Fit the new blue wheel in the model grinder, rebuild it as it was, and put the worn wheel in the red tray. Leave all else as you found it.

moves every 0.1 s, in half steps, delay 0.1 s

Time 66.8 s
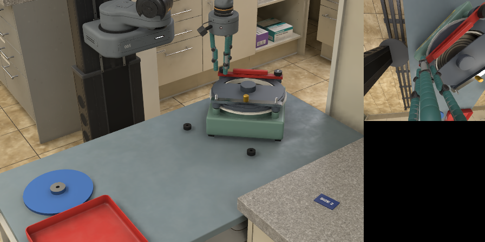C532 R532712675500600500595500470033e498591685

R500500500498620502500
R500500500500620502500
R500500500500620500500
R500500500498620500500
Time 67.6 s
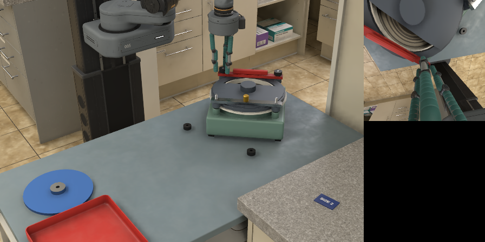C532 R532712675500600500450500413033e501591691

R500500500498620500500
R500500500500620500500
R502500500500620500500
R500500500498620500500
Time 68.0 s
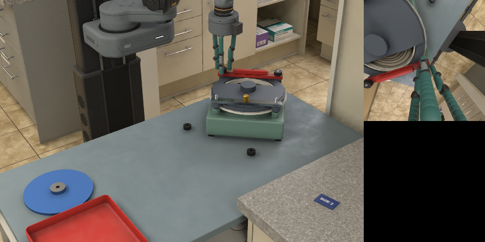C532 R532712675500600500400500496033e502592694

R500500500498620502500
R500500502498620500500
R500500500498620500500
R500500500498620500500
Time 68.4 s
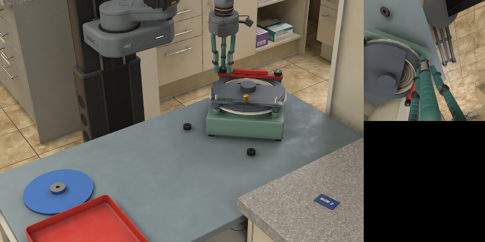C532 R532712675500600500434500575033e502592697

R500500500500622500500
R500500500500622500500
R500500500498612502489
R500500500498570502500
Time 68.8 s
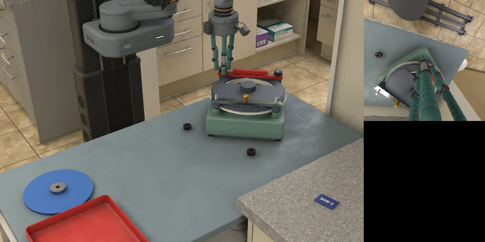C532 R532712675501600500507500600033e502593698

R502500500500526500500
R500500500
hold
hold
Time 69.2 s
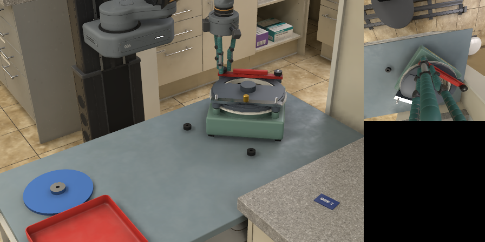C532 R532712675500600500538500592026e502593699

R500500500500490500495
R500500500500450500500
R500500500500406500500
R500500500500384500500
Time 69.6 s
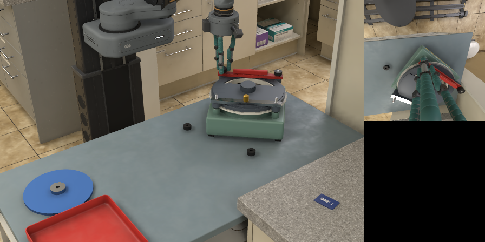C532 R532712675500600500514500599025e503593698

R500500502500380500500
R500498502502380500500
R500498502502378500500
R500498502502378500500e497498495
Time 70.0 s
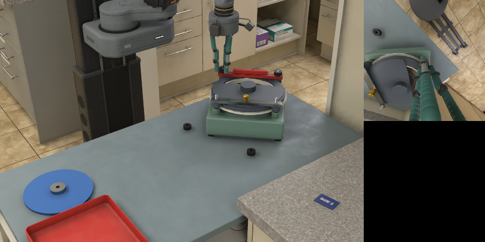C532 R532712675500600500432500573025e502592696

R500498502502380500500
R500498502502380500500
R500498502502380500500
R500498502502380500500
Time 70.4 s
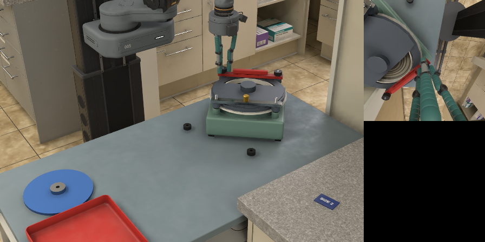C532 R532712675500600499400500492025e501592694

R500498502502380500500
R498498502502378502500
R498498502502378502500
R498498502502380502500
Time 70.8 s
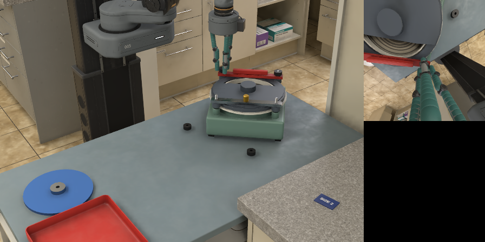C532 R532712675500600499445499417025e500591691

R498498502502380502500
R498498502502380502500
R498498502502380502500
R498498500502380502500
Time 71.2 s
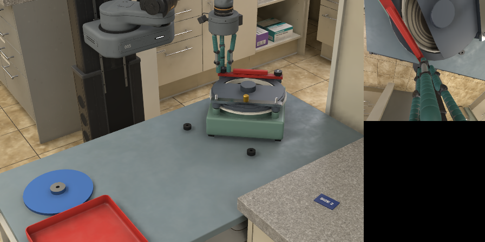C532 R532712675501600499519499402025e499591689

R498498500500380502500
R498498500500380502500
R498498500500386502510
R498498500500428500508
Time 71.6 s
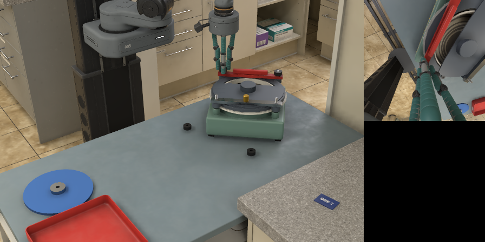C532 R532712675500600500593500463025e498591685

R498500500500474500500
R500500500
hold
hold
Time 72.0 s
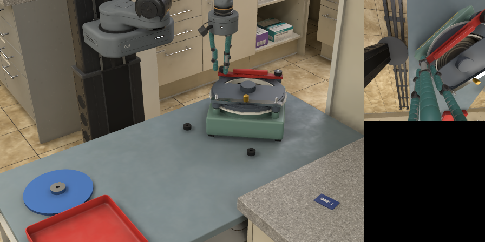C532 R532712675500600500599500484034e497591684

hold
hold
R500500500500550500500e506498511
R500500500500600500500
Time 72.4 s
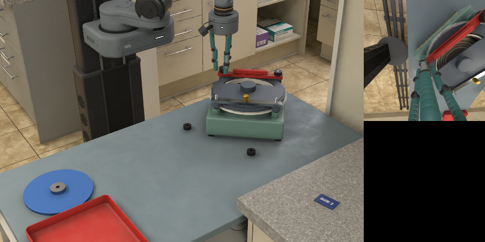C532 R532712675500600500598500480034e497591684

R500500502498620500500
R500500500498620500500
R500500500500620500500
R500500500500620500500
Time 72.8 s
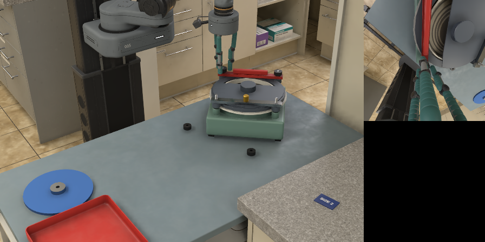C532 R532712675500600500537500407034e499591688

R500500500498620500500
R500500500498620500500
R500500500500622500500
R500500500500622500500
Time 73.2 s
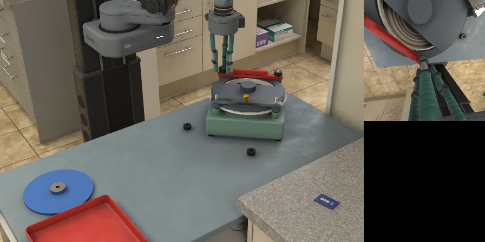C532 R532712675500600500450500413034e500591691

R500500500498620502500
R500500500498620502500
R500500500498620500500
R500500500498620500500
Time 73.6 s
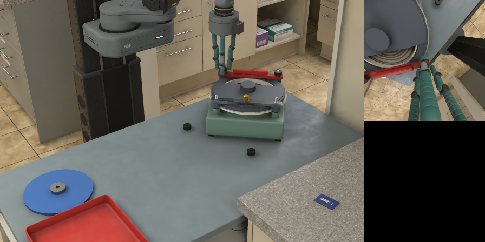C532 R532712675500600500404500474034e501591693

R500500500498620500500
R500500502498620500500
R500500502498620500500
R500500500498620500500
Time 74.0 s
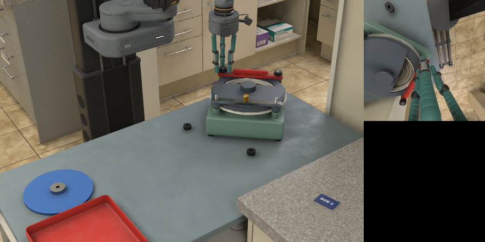C532 R532712675500600500419500559034e502592696

R502500500498620500500
R500500500500620500500
R500500500500622500500
R500500500498614500488
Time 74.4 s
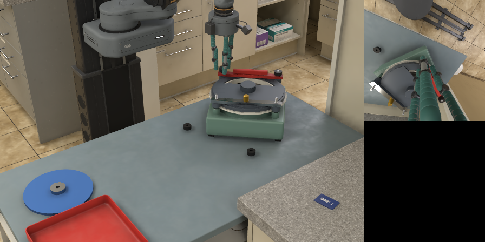C532 R532712675500600501495499600034e502593698

R500500500498570500500
R500500500500526500500
hold
hold
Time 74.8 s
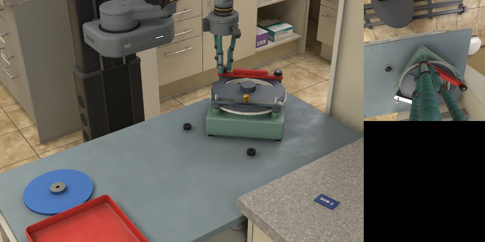C532 R532712675501600500538500592026e502593699

hold
R500500500500490500495
R500498500500450500500
R500498500500406500500
